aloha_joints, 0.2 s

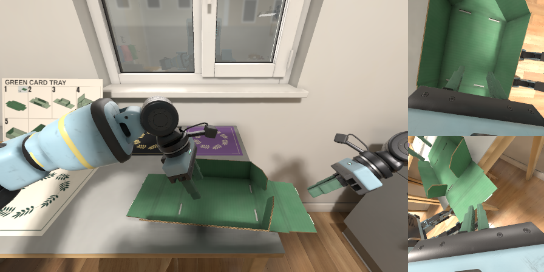R joints 78 55 -23 95 105 -93 -22, 533 -303 823, 4 70 -71, 79 -46 -41, 8. L joints 126 24 -79 94 99 -83 -24, 530 18 852, -3 -34 -94, -100 8 1, 51. Torso joints 251. Base. Head 0 31. Camera 250 0 1174, 85 0 -52, 0 -100 0
[2.191, 0.425, -1.372, 1.648, 1.723, -1.445, -0.427, 0.47, 1.370, 0.955, -0.405, 1.661, 1.831, -1.619, -0.380, 0.07, 0.251, 0.000, 0.000, 0.000, -0.001, 0.549]

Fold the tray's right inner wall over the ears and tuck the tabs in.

[2.217, 0.429, -1.379, 1.668, 1.757, -1.447, -0.404, 0.55, 1.316, 0.987, -0.366, 1.637, 1.892, -1.594, -0.324, 0.08, 0.251, 0.000, 0.000, 0.000, -0.002, 0.549]
